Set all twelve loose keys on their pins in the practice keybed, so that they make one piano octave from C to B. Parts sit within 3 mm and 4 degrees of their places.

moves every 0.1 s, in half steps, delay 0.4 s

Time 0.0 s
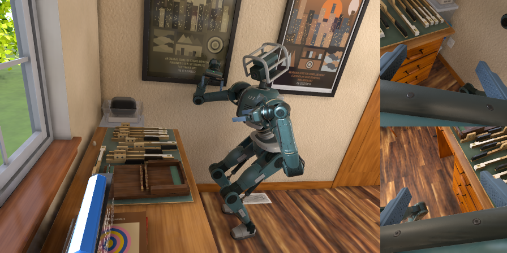C523 R544572600492556418401486500110e530611669 L573589523426541553555491583110e645634488

hold
B501501501
B503503502
B505507504
B508511507
B511514510
B515517512
B517520514
B519524516
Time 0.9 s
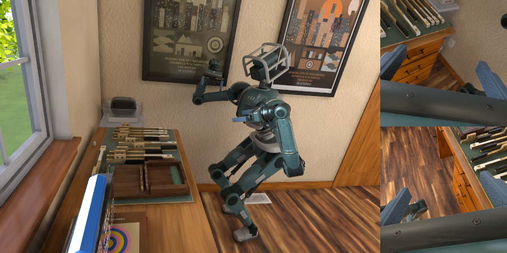C523 R543572599493556417401486499110e529611667 L573589521426541553554491583110e645634487

B521527518
B523529519
B525531521
B527534523
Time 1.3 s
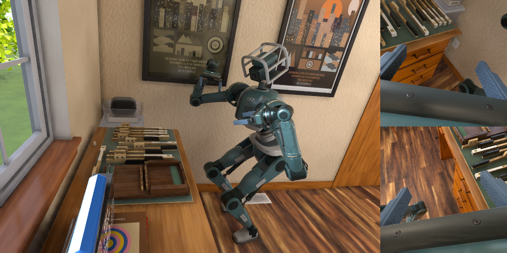C523 R540572588495556417401486496110e524611656 L572589511424541550552491585110e645634479

B529536524
B530538525
B531539526
B532540527
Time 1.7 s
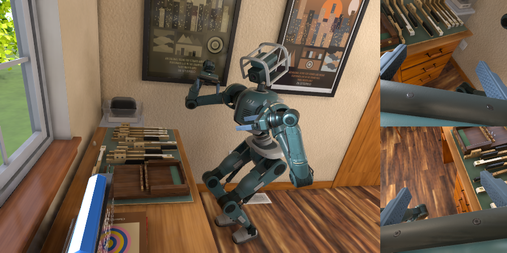C523 R535572569500556417401486491110e515611636 L572589494421541546547491588110e646634466

B533541528
B533542528
B533542528
B533542528
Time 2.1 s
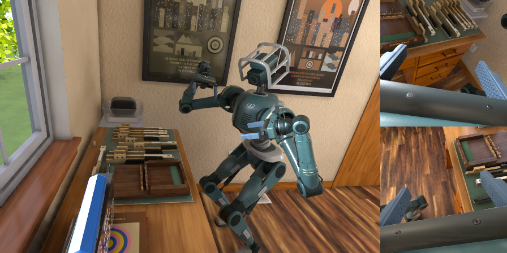C523 R530572544506556417402486484110e506611610 L572589472418541540540491591110e648634450

B533541528
B532541528
B531540527
B530539526
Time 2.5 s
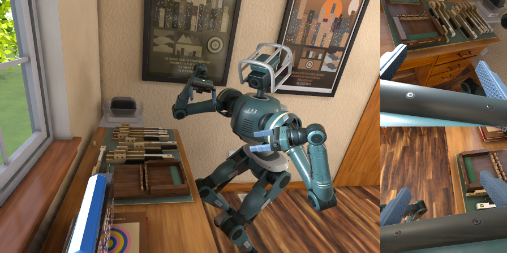C523 R527572516513556418404486476110e497611579 L575589447415541533533491594110e652634431

B530537525
B528535523
B526533522
B524530521
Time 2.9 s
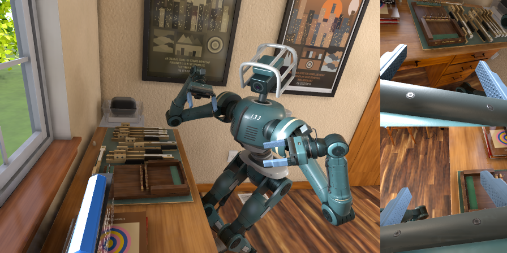C523 R526572488519556419406486468110e491611549 L579589423413541527525491596110e658634414

B523528519
B521525517
B518522515
B515519513
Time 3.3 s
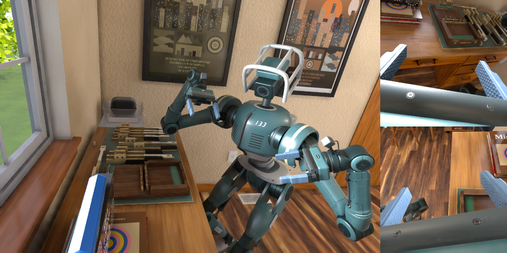C523 R527572464525556421409486462110e488611522 L585589403411541521519491598110e664634399

B513516511
B510513508
B507509506
B504505504
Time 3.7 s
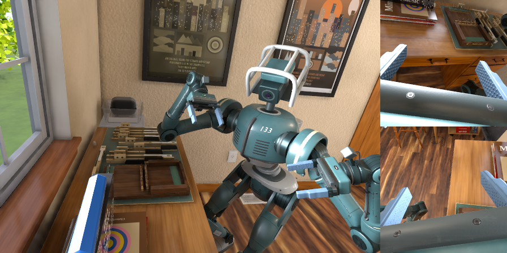C523 R529572446529556422411486457110e487611502 L589589388410541516514491599110e669634388

hold
hold
hold
hold
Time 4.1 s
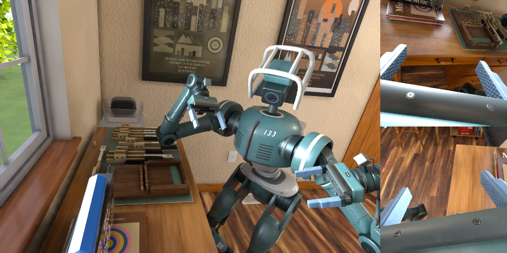C523 R531572437531556423412486455110e487611492 L592589381410541514511491599110e672634383

hold
R500496500 L500496500
R500484500e500484500 L500484500e500484500
R500466500e500466500 L500466500e500466500
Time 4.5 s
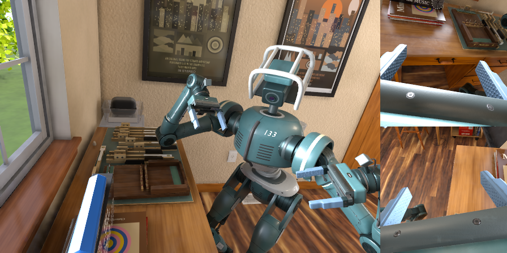C523 R531572436531556423412486455110e487611491 L593589380410541513511491599110e672634382

R500452500e500452500 L500452500e499452498
R500444500e499444496 L500444500e502444493
R500450500e499450498 L500450500e501450496
R500456500e500456500 L500456500e500456500
R500458500e500458500 L500458500e500458500
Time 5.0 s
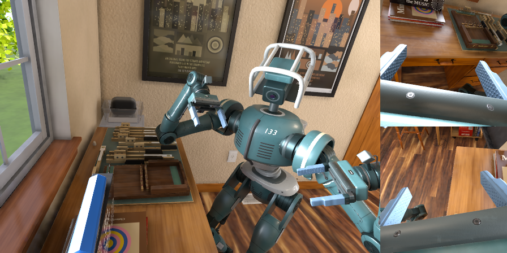C523 R531569436531556423412486455110e487607491 L593585380410541513511491599110e672630382

R500458500e500458500 L500458500e500458500
R500460500e500460500 L500460500e501460502
R500466500e501466504 L500466500e498468507
R500480500e502480506 L500480500e496480509
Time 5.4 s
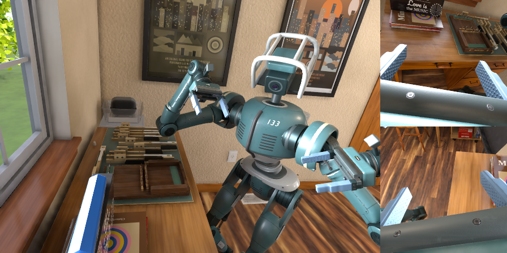C523 R531558436531556423412486454110e487597491 L593575380410541513511491599110e672620381

hold
hold
L500500500
hold
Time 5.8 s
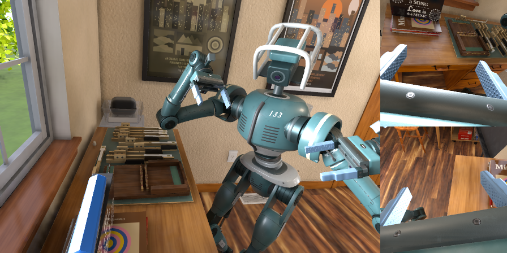C523 R531550436531556423412486454110e487588491 L593567380410541513511491599110e672612382

hold
R497498505500502500500
R491500511501506498500e490492524
R479500522503514497500e478484549
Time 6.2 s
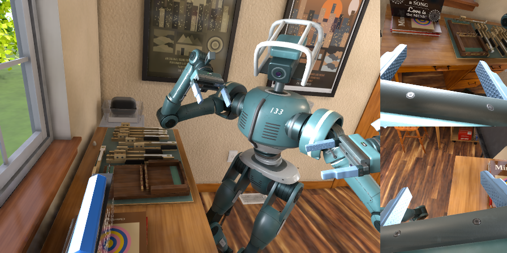C523 R531549436531556423412486455110e487588491 L593566380410541513511491599110e672611382

R466500536507524494500e470472579
R454500552508534492500e467460615
R441500566510542491500e473452642
R433500574511548489500e488452644
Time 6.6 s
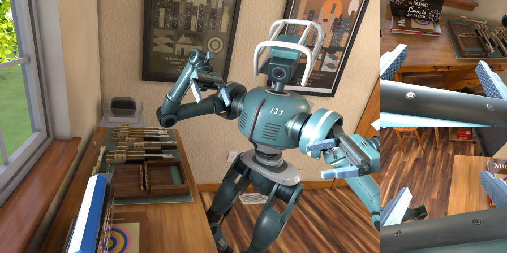C523 R529549437529556423411487457110e486587493 L593566380410541513511491599110e672611382

R432498577511550489500e503454640
R432500577511550489500e515462624
R430500577511550489500e527464621
R430500577513550488500e530468604
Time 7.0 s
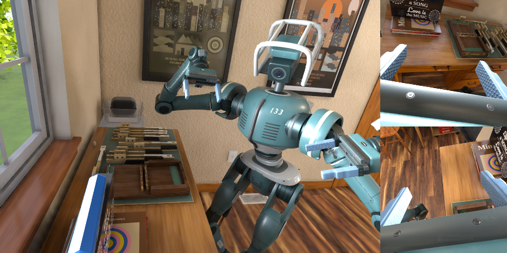C523 R519549449512560421402494481110e480580515 L593566380410541513511491599110e672611382

R430500577513550488500e537468598
R430500577514550490500e538474585
R430500577512550491500
R430500577511550489500
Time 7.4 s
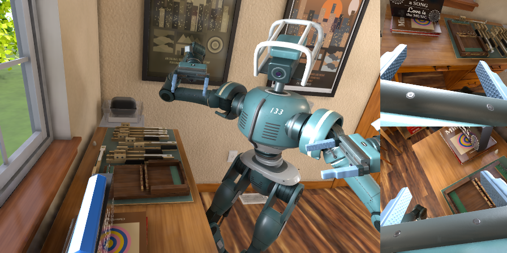C523 R505549465489566426402503517110e483572542 L593566380410541513511491599110e672611382

R430502577513552488500
R430506577513552488500e517496522
R430516577514550490500e519498526
R430530577514550490500
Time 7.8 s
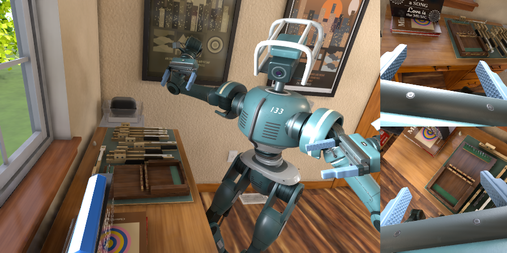C523 R491549481471573439414508551110e491566560 L593566380410541513511491599110e672611383

R430544577514550490500
R432556579511550489500
R432566579511550489500
R435570574512548491500
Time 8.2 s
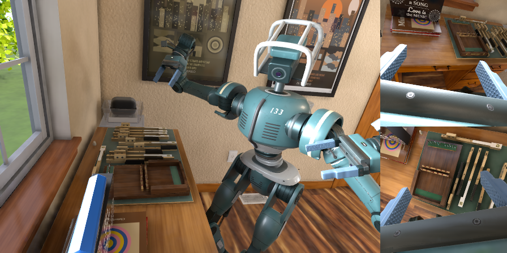C523 R476551497459581459439509579110e495565567 L593566380410541513511491599110e672611382

R439570566512544491500
R451564555509536494500
R464556543507528494500
R480542526503518497500
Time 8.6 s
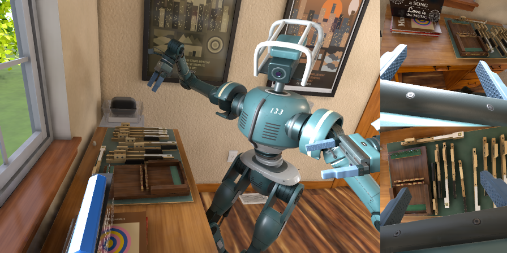C523 R462564514455588482472505596110e507562578 L593566380410541513511491599110e672611382

R491528511502508499500
R497514503
hold
hold
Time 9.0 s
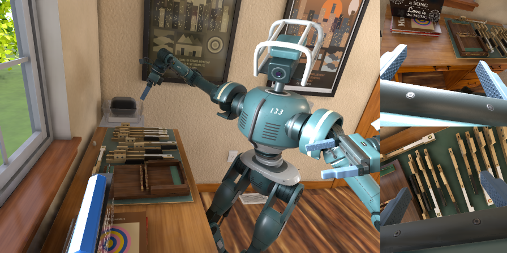C523 R453576524458591498496501600110e513558582 L593566380410541513511491599110e672611382

R499500498500502500460
R496506495500506500460
R492516488500516500460
R485534477500530500467
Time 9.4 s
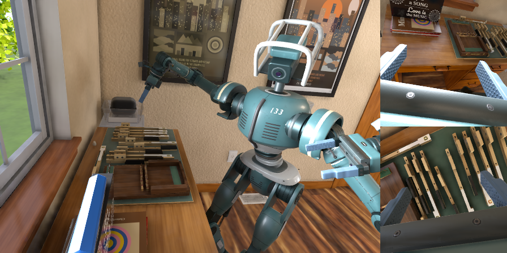C523 R452579525458591499498500600110e514557583 L593566380410541513511491599110e672611382

R478548465500546500500
R471562454502562499500
R464570445502570499500
R466570445501570502500e427564406
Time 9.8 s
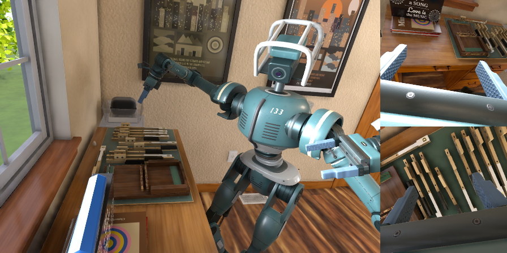C523 R451581523458591502506500600082e512558582 L593566380410541513511491599110e672611382

R470562450501566502500e447530421
R470558452501566502500e454502421
R465566447501572502500e455498413
R464572445501574502500e460500407
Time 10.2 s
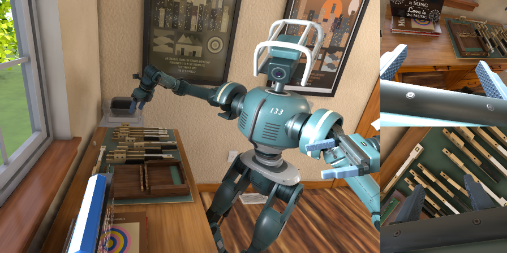C523 R444594513464591520548500588063e497570568 L593566380410541513511491599110e672611382

R468576451501568502500e470502415
R475576461500554500500e481502431
R482576474500538500500
R489570484498522501500
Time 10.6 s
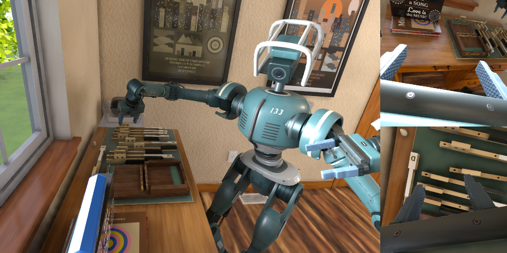C523 R437608503477591536584500554063e486574550 L593566380410541513511491599110e672611382

R496564493499510502500
R499552498
R500536500
R500518500
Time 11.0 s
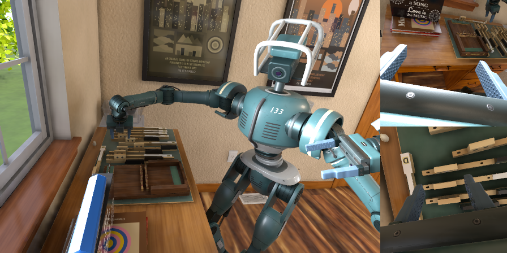C523 R433623495491590542598499521063e481575535 L593566380410541513511491599110e672611383

hold
R500502500
hold
R500500500
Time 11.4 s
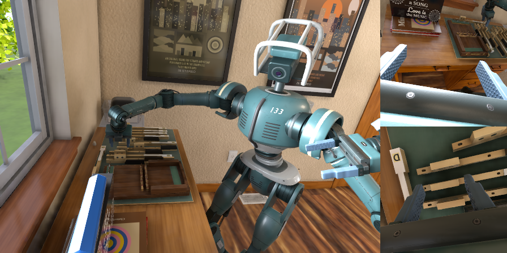C523 R432632495491591542598500519063e481579533 L593566380410541513511491599110e672611383

R500502500
R498510501498500501500
R498520501
R498530501498500501500
R500534500
R500534500
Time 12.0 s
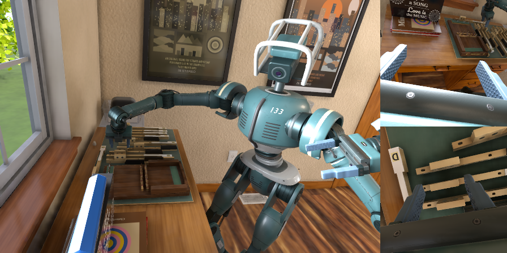C523 R432633495491591541598501519063e481580533 L593566380410541513511491599110e672611383

R500526500
R500516500
R500508500
hold
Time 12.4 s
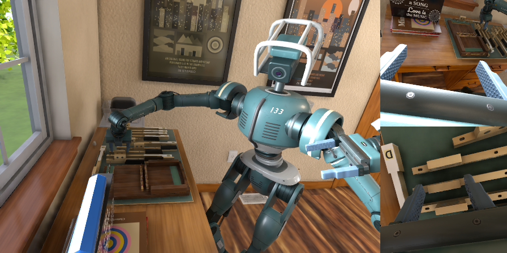C523 R432639495491591540598501519063e482582533 L593566380410541513511491599110e672611383

hold
R500500500500500500477
hold
hold
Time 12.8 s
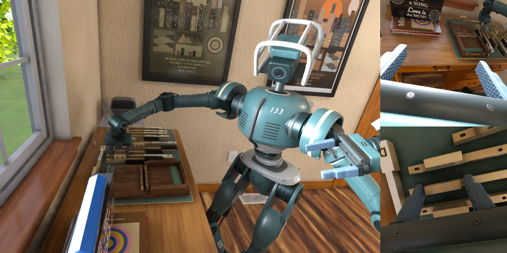C523 R432643495491591540598501519063e482583532 L593566380410541513511491599110e672611383

hold
hold
hold
R500488500
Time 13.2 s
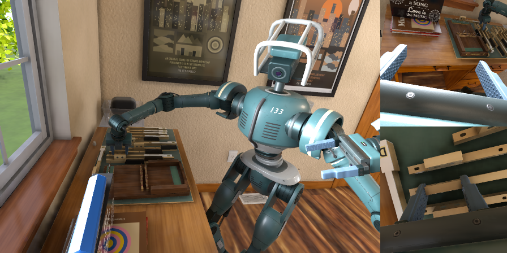C523 R432643495491591540598501519051e482583532 L593566380410541513511491599110e672611383

R500474500
R499452498
R501436496
R506420484
R510418470
R517430448500498500500e492466469
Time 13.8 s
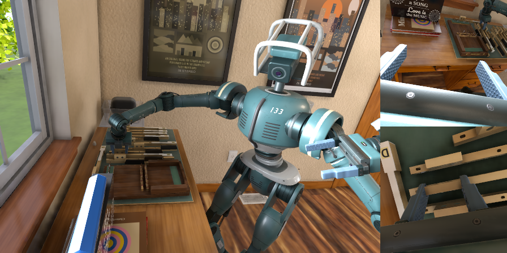C523 R432640495491591540598501519051e482582533 L593566380410541513511491599110e672611383

R523448433e490458457
R530468419500498500500e490456442
R531488415499498498500e495460437 Le500502500
R528504422499496498500e496470441
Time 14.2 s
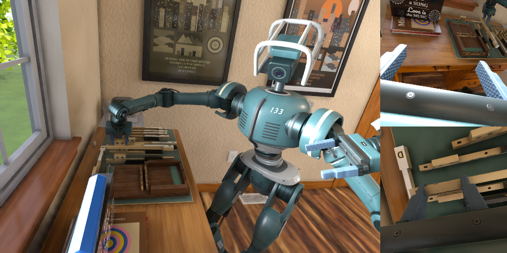C523 R433625492491591540598501519051e481577532 L593566380410541513511491599110e672611383

R522512438
R515512456500498500500
R510510475
R505504488
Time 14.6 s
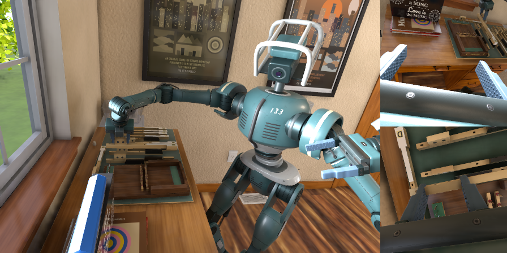C523 R439618476490591540598501521051e479569521 L593566380410541513511491599110e672611382

hold
R500500500
hold
hold
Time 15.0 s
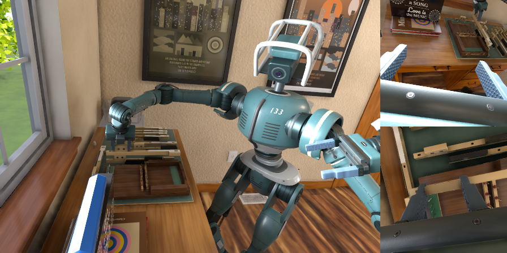C523 R442620466490591540597501523051e479568513 L593566380410541513511491599110e672611382

R500506500
R500512500
R500518500
R500522500
R502520499
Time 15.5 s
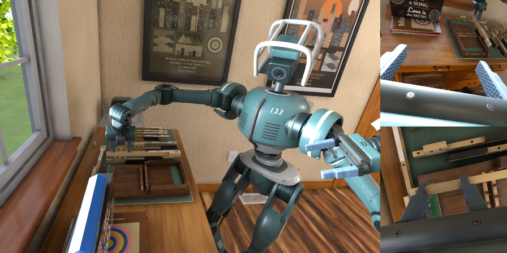C523 R442620466490591540597501523051e479568512 L593566380410541513511491599110e672611382

R502514499
R500506500
R500502500
hold
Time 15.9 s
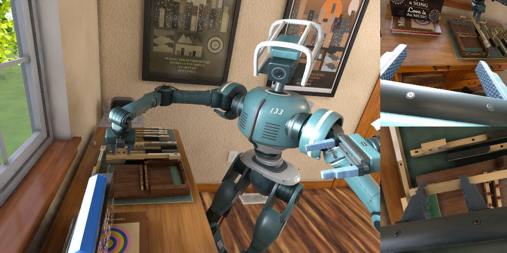C523 R442624466490591540597501522051e479569512 L593566380410541513511491599110e672611382

hold
R499502498501500498500
R499506498
R499512498
R500516500
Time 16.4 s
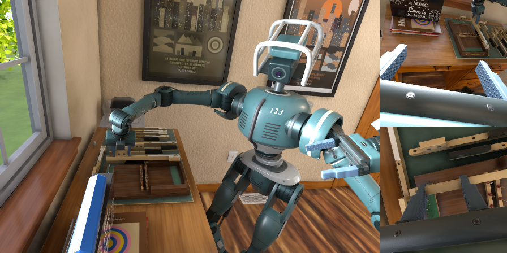C523 R442625466490591540597501523051e479570512 L593566380410541513511491599110e672611382

R500522500
R500526500
R500526500
R502524499
